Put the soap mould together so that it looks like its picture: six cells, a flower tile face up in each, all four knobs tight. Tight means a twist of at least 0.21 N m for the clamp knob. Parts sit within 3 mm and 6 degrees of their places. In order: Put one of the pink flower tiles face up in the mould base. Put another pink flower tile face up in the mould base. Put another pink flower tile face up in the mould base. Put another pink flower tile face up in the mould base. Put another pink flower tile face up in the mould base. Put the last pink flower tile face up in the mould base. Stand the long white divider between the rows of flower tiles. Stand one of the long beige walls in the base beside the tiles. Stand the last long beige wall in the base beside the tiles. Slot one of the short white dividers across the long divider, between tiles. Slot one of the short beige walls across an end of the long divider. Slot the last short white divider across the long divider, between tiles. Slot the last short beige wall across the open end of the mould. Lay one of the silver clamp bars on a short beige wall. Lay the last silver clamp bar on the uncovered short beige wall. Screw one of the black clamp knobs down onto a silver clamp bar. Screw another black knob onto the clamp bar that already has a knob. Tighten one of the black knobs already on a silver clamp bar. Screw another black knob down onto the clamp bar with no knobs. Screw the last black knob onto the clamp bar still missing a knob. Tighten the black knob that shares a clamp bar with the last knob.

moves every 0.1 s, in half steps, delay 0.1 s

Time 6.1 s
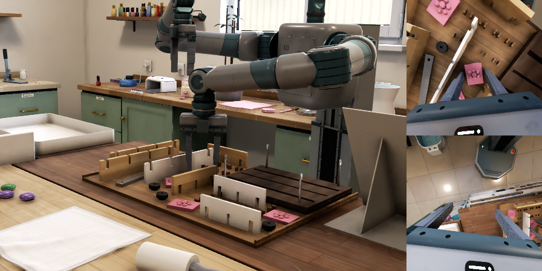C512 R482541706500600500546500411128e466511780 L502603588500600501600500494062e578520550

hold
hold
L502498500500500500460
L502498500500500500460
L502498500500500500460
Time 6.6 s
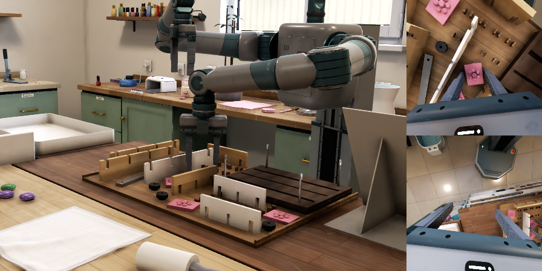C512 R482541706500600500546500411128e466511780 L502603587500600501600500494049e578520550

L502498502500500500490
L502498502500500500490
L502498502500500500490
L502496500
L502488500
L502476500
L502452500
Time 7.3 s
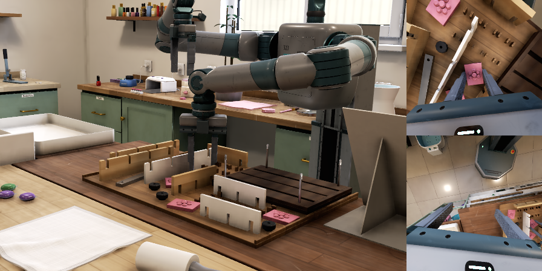C512 R482541706500600500546500411128e466511780 L502602588500600501600500494049e578520550

L502428500
L507396497500498500500
L513372495500494500500
L532368485500478500500
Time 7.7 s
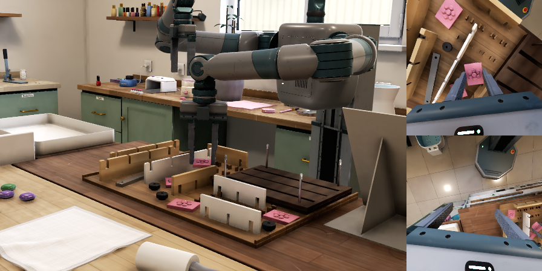C512 R482541706500600500546500411128e466511780 L503588587500600501600500495049e579513549

L555382473500460500500e551440483
L586416455500438498500e584454471
L609450442500424498500
L621490434500414498500
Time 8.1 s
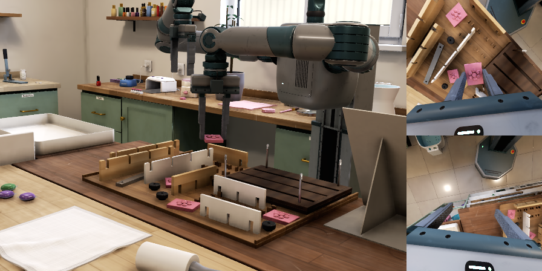C512 R482541706500600500546500411128e466511780 L511574583499600500599500517049e587506547

L621522434500412498500
L607564444500416498500
L585592457500428498500
L557604472500450500500
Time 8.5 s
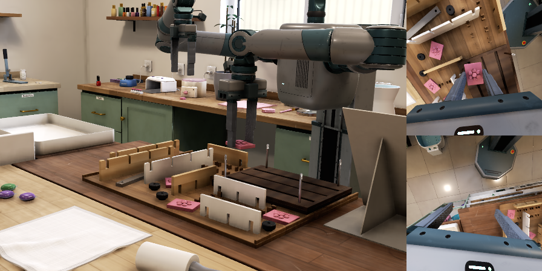C512 R483541706500600500546500411128e466511780 L531580572500600501577500564049e610509541

L534598485500472500500
L518578494e511530498
L508554500e496518501
L504532501
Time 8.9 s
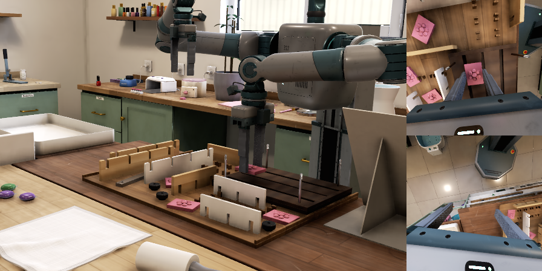C512 R482541706500600500546500411128e466511780 L535594569500600501569499573049e614515540

L503520503
hold
hold
hold
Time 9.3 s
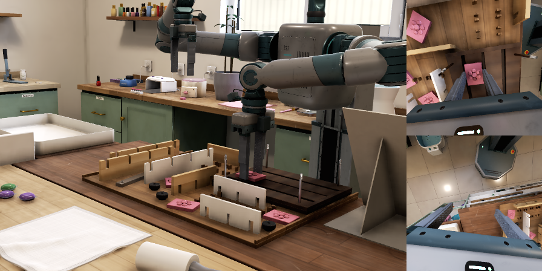C512 R482541706500600500546500411128e466511780 L535597569500600501569500573049e614516540

L500498500
hold
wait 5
L502502502498498500500
L502504502
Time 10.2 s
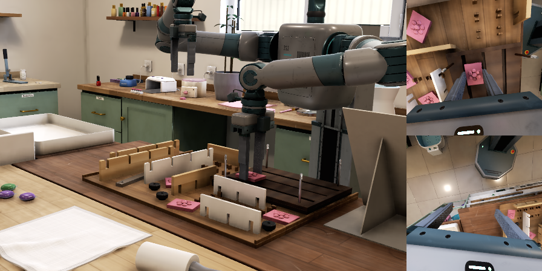C512 R482541706500600500546500411128e466511780 L535597569500600501569500573049e614516540

L502508502
L502506502
hold
hold
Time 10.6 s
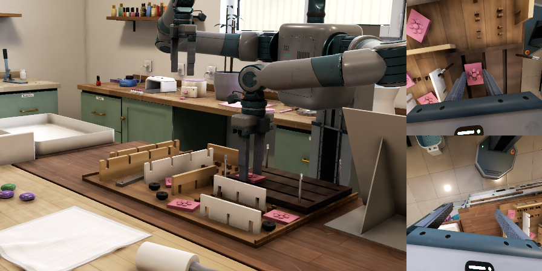C512 R482541706500600500546500411128e466511780 L535598569500600500568500573049e614516540

hold
hold
Re500502498 Le487466501
Le485450503
Le478436505
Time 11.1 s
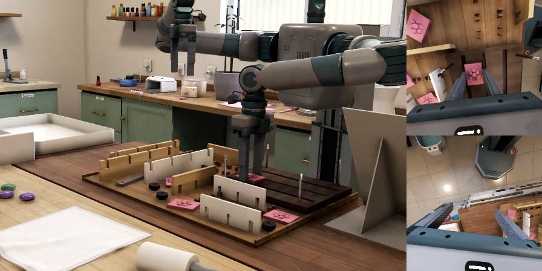C512 R483541706500600500546500411128e466511780 L535598569500600500568500573049e613513540

Le480442506
Le476442509
L502500500e477440509
Le473438512
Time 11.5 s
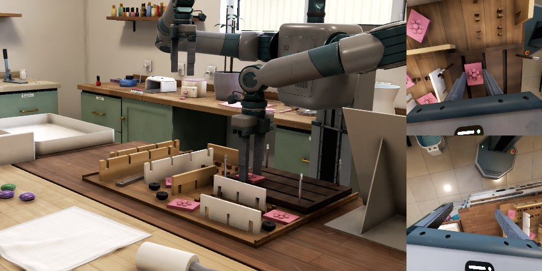C512 R482541706500600500546500411128e466511780 L535598570500600500568500573049e611504541

Le475438513
hold
hold
hold
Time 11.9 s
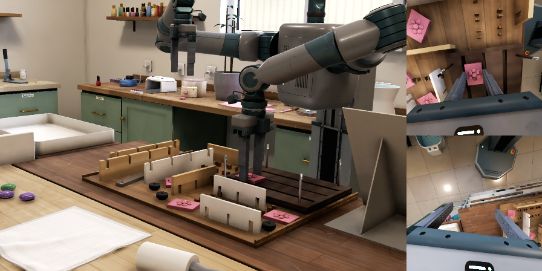C512 R482541706500600500546500411128e466511780 L535598569500600500568500573049e608496543

hold
hold
L502500500498500500514
L502500500498500500507
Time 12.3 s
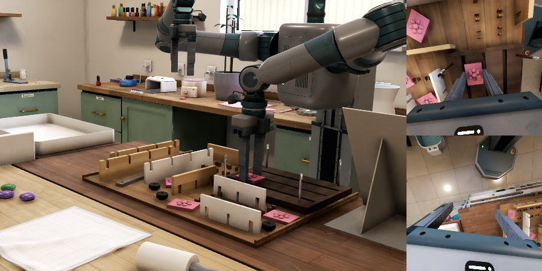C512 R482541706500600500546500411128e466511780 L535598569500600500568500573062e608496543

hold
hold
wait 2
L500494502e500508498
L500482502e507518495
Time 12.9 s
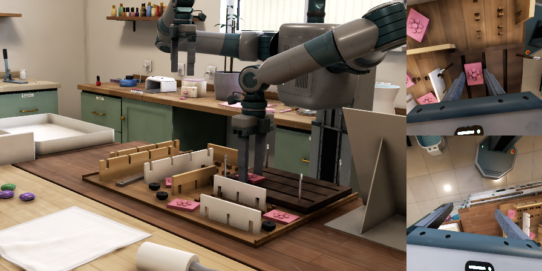C512 R482541706500600500546500411128e466511780 L535598569500600500568500573056e608496543

L502468500e516524493
L502452498e520516494
L505442489
L510442463
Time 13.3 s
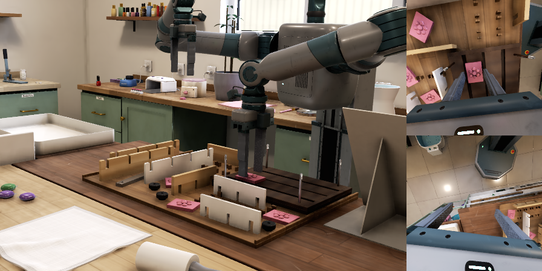C512 R482541706500600500546500411128e466511780 L535592569500600500568500573056e611498542

L515452434
L523466396500498500500
L528480371500496500500
L534490354500494500500e552516495
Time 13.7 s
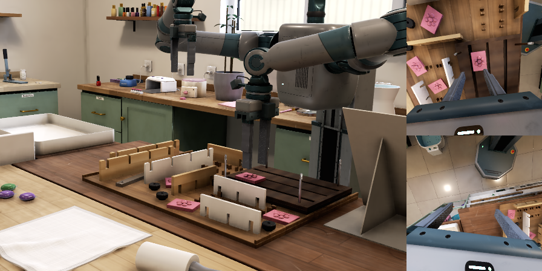C512 R482541706500600500546500411128e466511780 L537586558500600500568500573056e617498541

L536498348500494500500e540514496
L536502344500494500500e527512498
L534510346498494500500
L532524354
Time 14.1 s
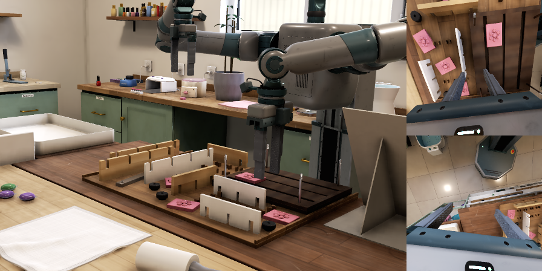C512 R483541706500600500546500411128e466511780 L542586531500600501565499576056e626501540

L531536370498496500500
L524546401
L517548434
L508540465
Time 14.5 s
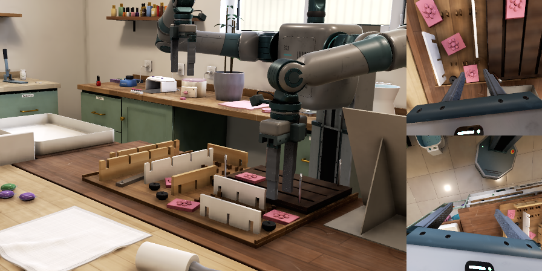C512 R483541706500600500546500411128e466511780 L547593513500600502564499577056e625505540

L503528486
L501514496
L500506502
L500502502
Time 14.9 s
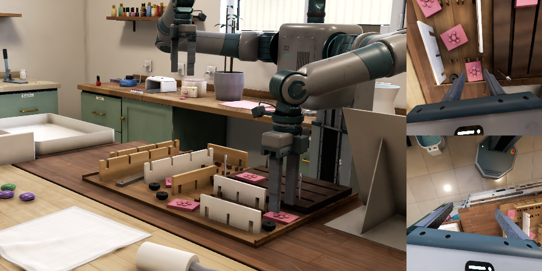C512 R483541706500600500546500411128e466511780 L547597511500600501564500577056e624507540

hold
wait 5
L501496504
hold
hold
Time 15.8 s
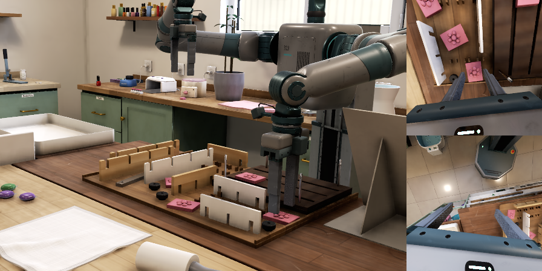C512 R482541706500600500546500411128e466511780 L547597511500600500564500577056e624507540

hold
L501506504498500500506
L501516504
L503526503
L502528502
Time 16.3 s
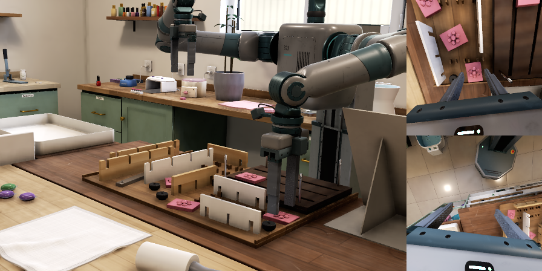C512 R483541706500600500546500411128e466511780 L547599511500600500564500577062e624508540

L502524502e486506499
L500516502e485498501
L502508502e490500500
Le492502500
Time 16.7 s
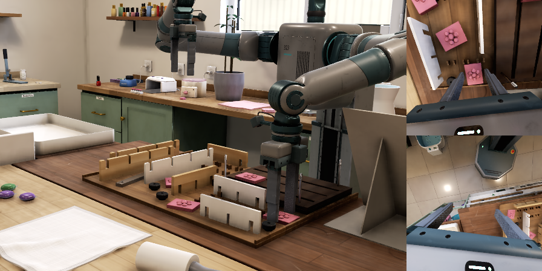C512 R482541706500600500546500411128e466510780 L547603511500600500564500577062e623508540

hold
hold
L502498502500500500460
L502496502500500500460
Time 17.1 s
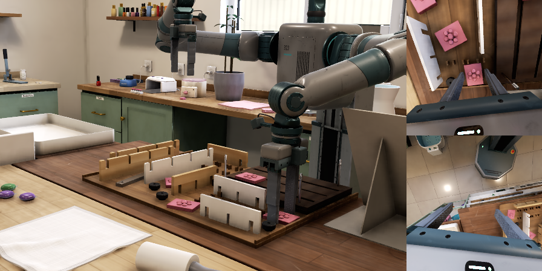C512 R483541706500600500546500411128e466511780 L547603511500600500564500577057e623508540

L502496502500500500460
L502498502500500500490
L500496502500500500490
L500496502500500500490
L500494502
L502486502
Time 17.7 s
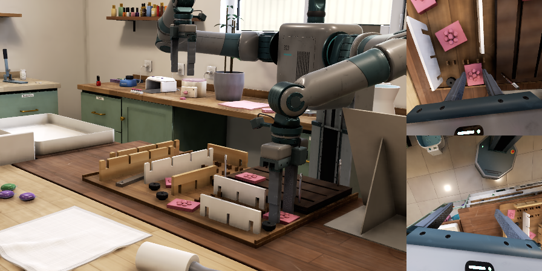C512 R482541706500600500546500411128e466511780 L547603511500600500564500577049e623508540

L502474502
L501452504
L503428505
L505396513
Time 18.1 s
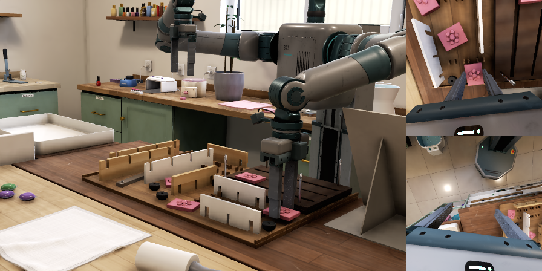C512 R482541706500600500546500411128e466511780 L547599511500600500564500577049e623508540

L511372523e527456506
L521368546500502500500
L534382569500504500500
L548416599500506498500
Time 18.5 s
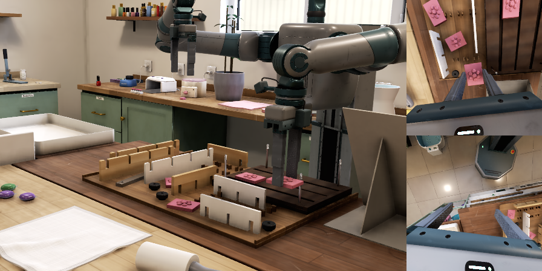C512 R482541706500600500546500411128e466511780 L549578516499600499564501577049e631501541

L558452617500508498500
L561496624
L556532617502506498500
L546572596
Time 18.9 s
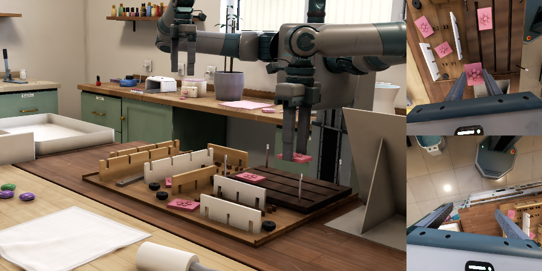C512 R483541706500600500546500411128e466511780 L557573532500600499567501574049e641502542

L533600573504504499500e520530500
L523604546e504522499
L513592525502502500500e498520498
L506566511e497522497
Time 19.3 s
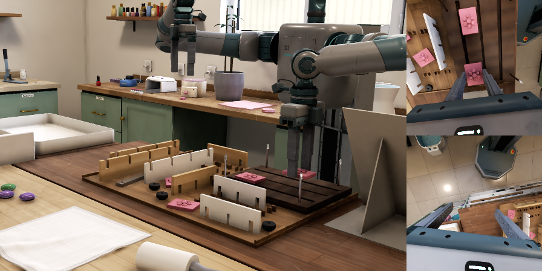C512 R482541706500600500546500411128e466511780 L562590543501600500568499573049e646507542

L503544505e497520497
L502526502
L502516502
hold
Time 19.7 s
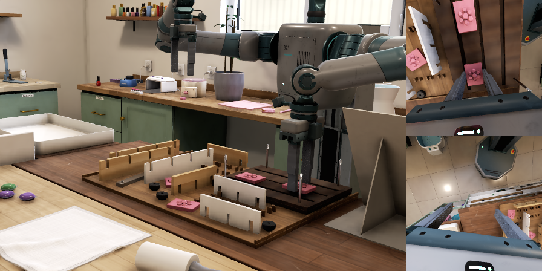C512 R483541706500600500546500411128e466511780 L562596543500600500568500573049e646510542

hold
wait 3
L500502502
L500506502
L500508502
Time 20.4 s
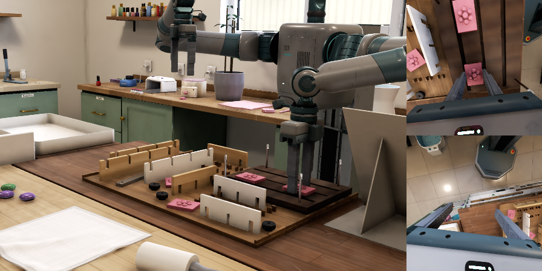C512 R483541706500600500546500411128e466511780 L562597543500600500568500573049e645510542

L502506502
L502504502
hold
L502500502
